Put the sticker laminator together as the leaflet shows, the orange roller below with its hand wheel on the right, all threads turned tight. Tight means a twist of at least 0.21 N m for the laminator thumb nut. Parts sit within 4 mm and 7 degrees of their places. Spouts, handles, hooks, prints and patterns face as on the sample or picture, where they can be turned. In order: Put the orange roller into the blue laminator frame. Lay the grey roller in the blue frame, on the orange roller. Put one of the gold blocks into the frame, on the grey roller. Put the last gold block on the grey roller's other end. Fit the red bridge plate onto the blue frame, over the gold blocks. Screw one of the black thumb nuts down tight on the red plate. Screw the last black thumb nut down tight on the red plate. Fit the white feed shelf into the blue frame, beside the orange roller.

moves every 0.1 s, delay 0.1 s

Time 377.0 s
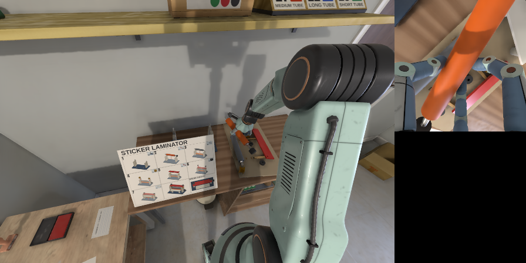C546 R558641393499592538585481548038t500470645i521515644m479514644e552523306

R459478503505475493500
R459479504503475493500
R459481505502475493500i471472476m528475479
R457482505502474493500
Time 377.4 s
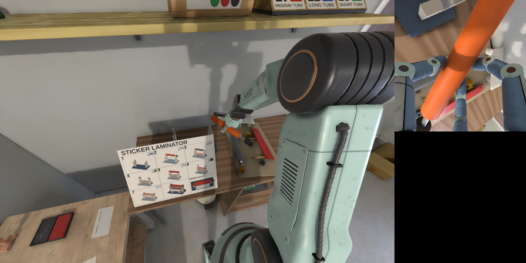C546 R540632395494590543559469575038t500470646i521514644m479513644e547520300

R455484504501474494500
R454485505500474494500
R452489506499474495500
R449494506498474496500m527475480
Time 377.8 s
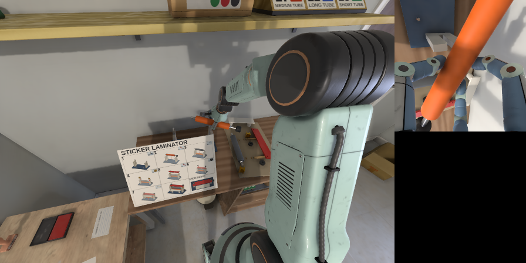C546 R519626397486591539522464591038t500469646i522513644m479513644e541520301

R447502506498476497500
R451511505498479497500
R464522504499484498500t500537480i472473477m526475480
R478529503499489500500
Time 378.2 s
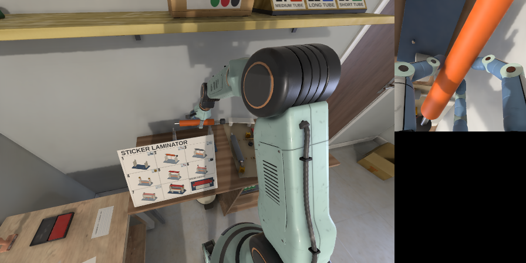C546 R498631398480593531490467594038t500469646i522513644m479513644e534526308

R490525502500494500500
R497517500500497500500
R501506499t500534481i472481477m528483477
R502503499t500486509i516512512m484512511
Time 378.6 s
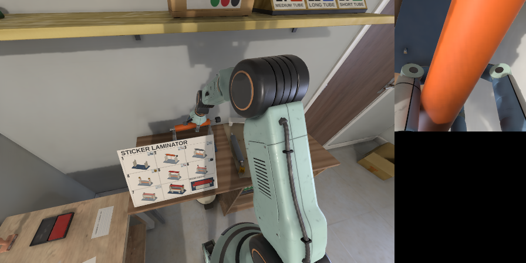C546 R495639399478593529484467593000t500490637i506499635m494499635e532530313

Rt500483510i516513512m482514512
Rt500480510i516513511m484513511
Rt500489504i508507504m493507504
Rt500496501
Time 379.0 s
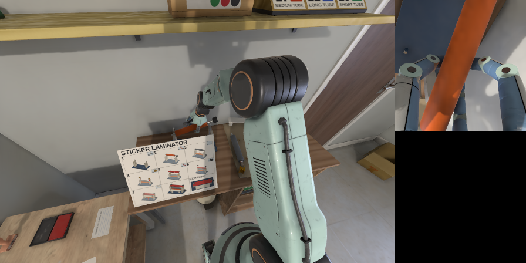C546 R496640399478593529485467593038t500468650i521513647m478512647e532530313

R500501500t500502498
R502503500500500502500t500505496
R504506500499500505500t500507496m501499499
R505508500499500506500t500508497i500498500
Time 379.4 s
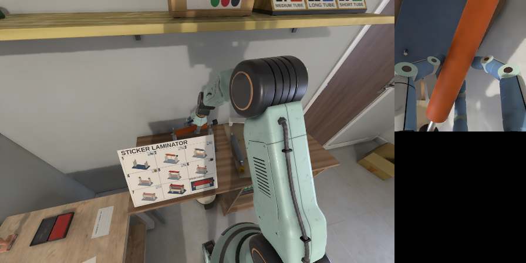C546 R496641399474592529486467593039t500468648i522514647m478513647e533531314

R505510501499500507500t500509497i500498499
R503511500499500507500t500509497
R502511500499500507500t500510497i500497499
R502510500499500507500t500511497m501497499
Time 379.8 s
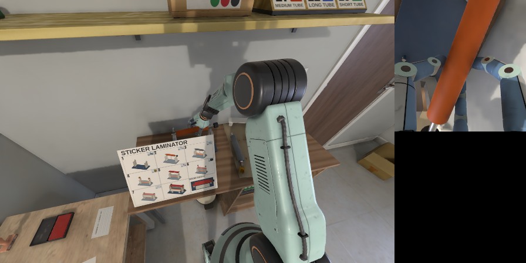C546 R497646399465590527489467594038t500470647i522514647m478514647e536533317

R501507500499500505500t500512497i499496499
R501503500t500512497m501496499
R500501500500500501500t500513497i499495499m500495500
Ri499494499m499494500
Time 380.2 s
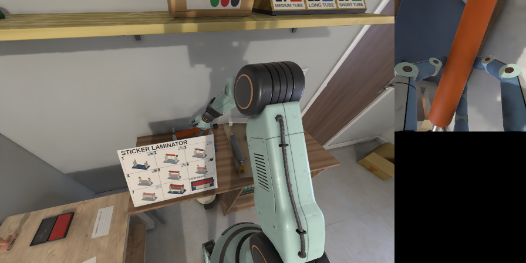C546 R497648399461588527490467594037t500472647i522515647m480515646e536534318

Rt500514496m499493500
R500500500i498493499
R501500498500503501500t500515495i498492498m498492499
R502500496500504501500
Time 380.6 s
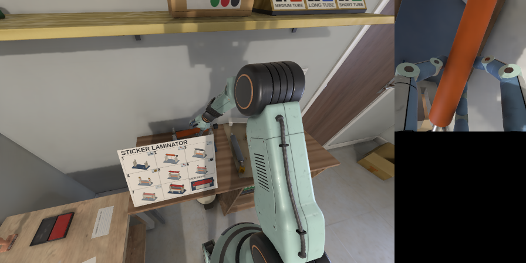C546 R498648399462588528491467594037t500472648i522515648m480516646e536534318

R501503495500504500500t500516495i497492498m498491500
R501506497500503500500t500517494i497491498m498491500
R500509499i498491498
R500510500500501500500t500518493m500491499
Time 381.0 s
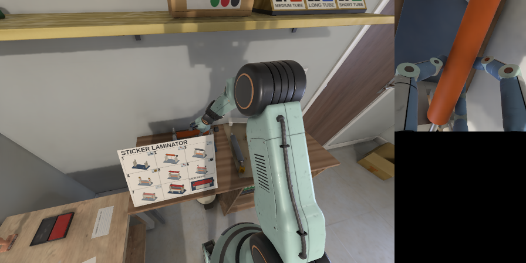C546 R498651397463588529495467594037t500472648i521515647m478514647e536534318

R500510500500501499500t500519493i498490498
R500507500t500520492i498490497m501491498
Ri498489497
Rt500521491m501490498
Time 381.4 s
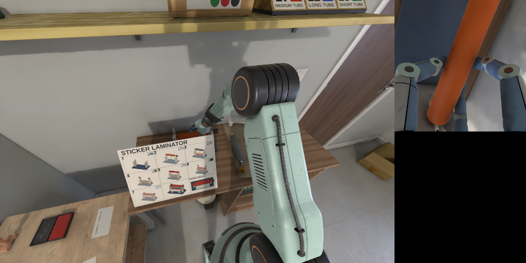C546 R498654397464589529495467594037t500472648i521514647m478513647e535536319

hold
Rt500522491i497488498
R501501500t500522490i497488497
R501504500501500499500t500523490m501490498
R500508500i497487497
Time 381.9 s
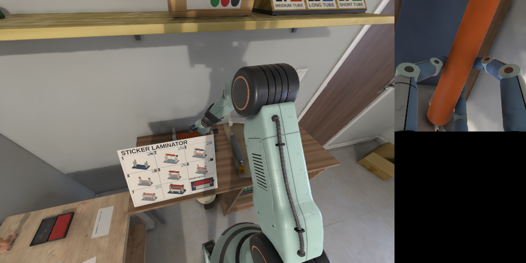C546 R498655397464589529494467594037t500472648i521514647m478513647e535536320

R499512500500501498500t500524489
R499514500500501497500i497486497m501489498
R499513501501501496500t500525488m501489497
R500512500501501496500
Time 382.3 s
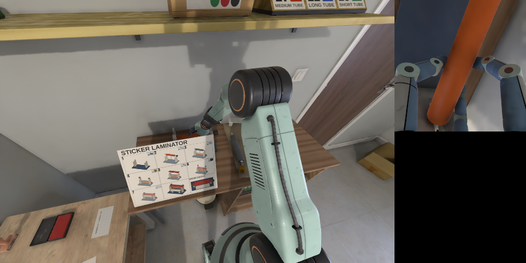C546 R498660397467590530493466594036t500472648i522514647m478513647e533539322

R500510500501501495500t500526488i497485497
R500509500500501494500
R499507500501500494500t500526488m502488498
R499506500501500495500i498484497
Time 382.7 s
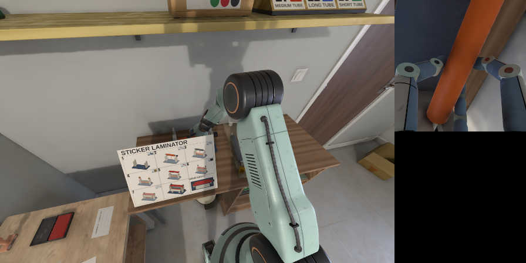C546 R498664398474592531491466594036t500473647i521515646m477513647e531541323

R500504500t500527487i498483497m504489497
R501503500i499483497m505489496
Rt500528487i499482498m506489496
Ri500482498
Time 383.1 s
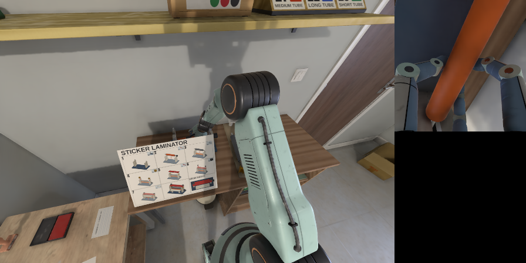C546 R498665398475592531490466593037t500473647i520515645m476512647e530541323

Ri500481498m507489496
R501504500500501499500t500528486m507489495
R501507499t500529486i500480498m508489495
R502508499500501500500
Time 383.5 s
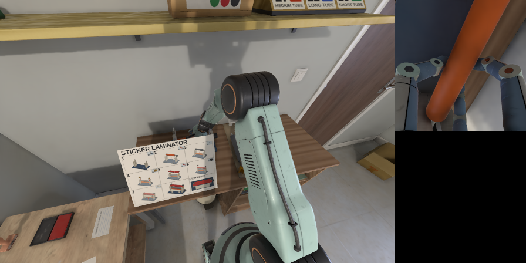C546 R497666398474592531491466594036t500473647i520515646m476512647e530542324

R502507499t500529486i501479498m509489495
R501505499500500499500
R501504499i501478498
Rm510489494
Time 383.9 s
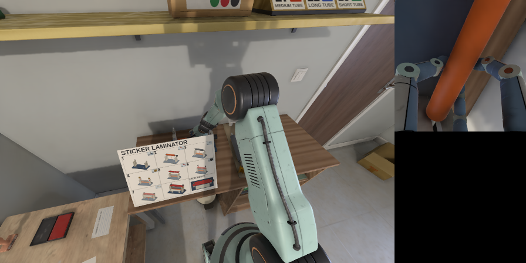C546 R497667398472591531492466594036t500473647i520515646m476513647e531542325

Ri501477497
Rt500521489i510481498m502493495
Rt500510492i520486499m493499496
Rt500507492i523488498m491500496
Rt500505494i525489499m489502497
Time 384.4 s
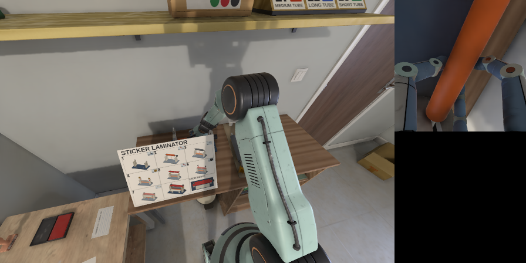C546 R498667398472591531492466594041t500471645i524514645m474514644e531543325

Rt500504496i526491500m488502499
Rt500503497i527493500m489503500
Rt500501499i527495500m492504501
Rt500499500i527497500m498505503
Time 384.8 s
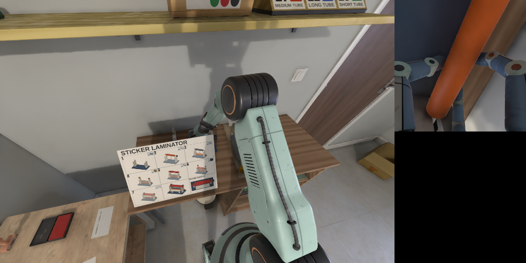C546 R498668398474591531493466594058t500468643i535513645m462517644e531543324

Rt500498501i523496499m502504503
Rt500496502i517497499
Rt500494502i511498499
Rt500493502i508500499
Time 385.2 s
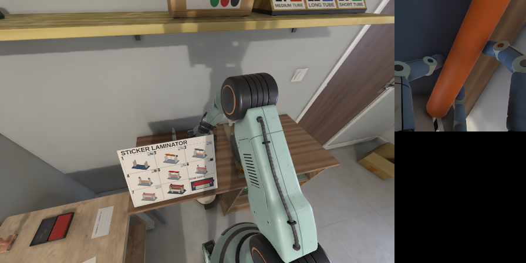C546 R498668398474591531492466594070t500464645i549512646m463521646e530543324

Rt500494502i504500500
Ri501500500
Ri499501501
Rt500494500i502504500m496503500
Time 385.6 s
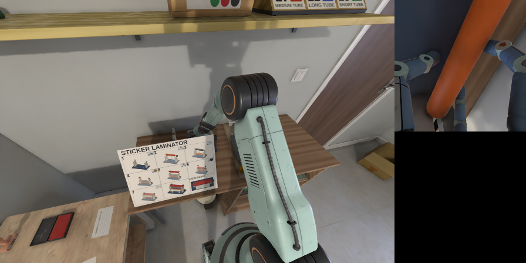C546 R498668397474591531492466594074t500458647i549514646m463521646e531542324

Ri501504500
Ri498506500
Ri493505500
R500499500i491505500
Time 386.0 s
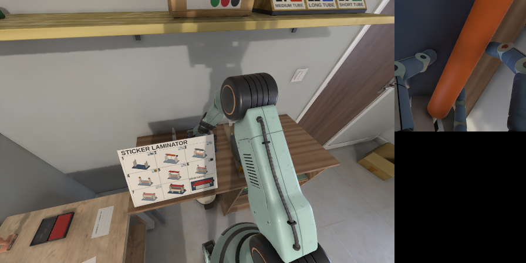C546 R498668397474591531491466594080t500453646i547521646m460523646e531542324

R501495500
R501490499
R502486499
R502482500
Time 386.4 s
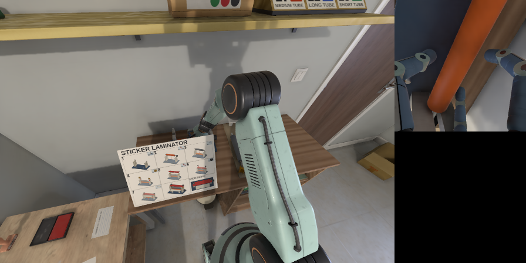C546 R498664397474591531491466594078t500453646i541523646m460523646e531540322

R501478502
R500475502
R500480502
R500487501
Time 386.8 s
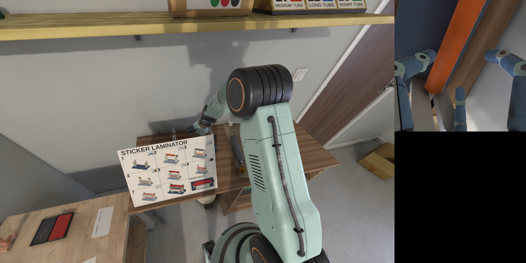C546 R499654398474591531491466594078t500453646i541523646m460523646e533535319

hold
hold
hold
hold
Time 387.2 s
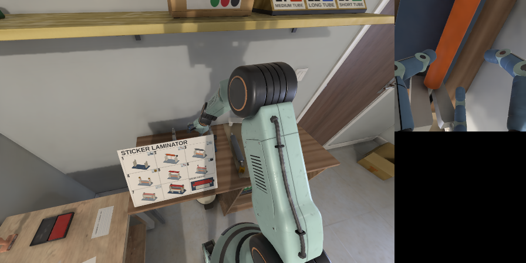C546 R499653398474592531491466594078t500453646i541523646m460523646e533535318

hold
hold
R499500501
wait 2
R500494500500501500500t500502500i498499500m502499500
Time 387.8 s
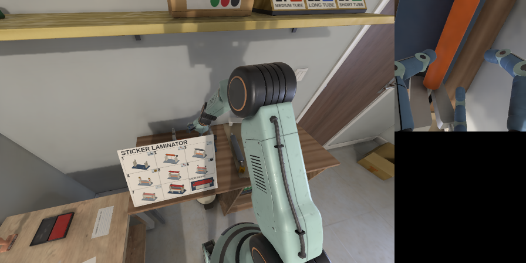C546 R498653398474592531491466594078t500453646i541523646m460523646e533535318

R501485499500504500500t500505500i496498500m504497500
R505473498500508500500i496498500
R512463495500514500500t500505500i496498500m504497500
R526463491500521501500t500505500i496498500m504498500
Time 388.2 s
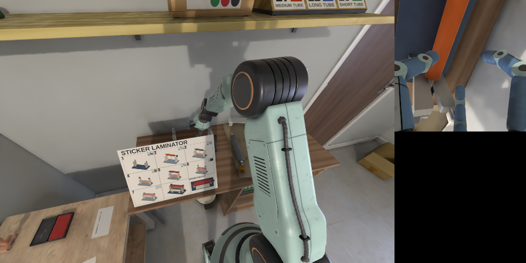C546 R501642397478592534503466594069t500458647i537521646m463521647e534528311

R539469487500526503500t500501500i499500500m501500500
R549483484500531505500t500509498i488493497m512494497
R554497483499535507500t500501500i498499500m501499500
R554509483498537508500t500509498i490494498m510494498
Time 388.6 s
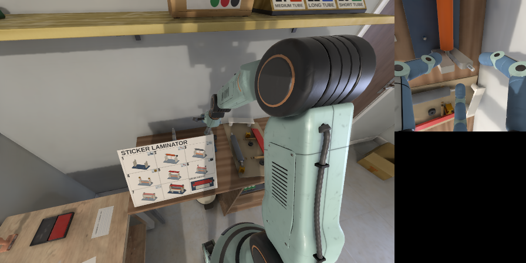C546 R521634391489590541546468583053t500464646i530517645m471517645e541520300

R554516484496537508500t500497501i503502501m496502501
R552522486494537507500
R550526488493537505500
R548531489491534502500i503501501
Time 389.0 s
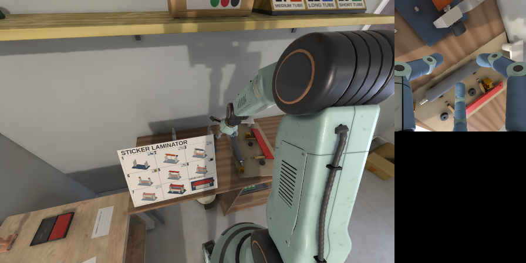C546 R544643385501593537586480547059t500462647i532519646m468519646e546520302

R546535491490532499500
R538535494491526497500
R530533497493519496500
R519527499495511497500
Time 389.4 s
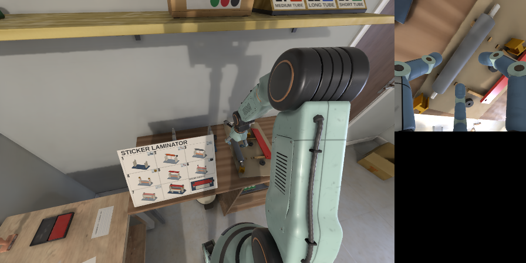C546 R562658381515597521597482513060t500462647i534519647m467519646e550529314

R509517501498505498500
R503508501
R500502500500501499500
R500500500
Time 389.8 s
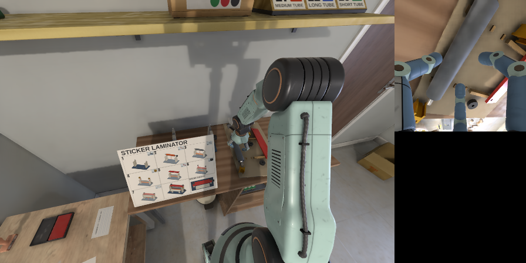C546 R564662382518597518598480508060t500462647i534519647m467519646e551532317

hold
R500501501
R501505502
R502509503501500500500
R503514503
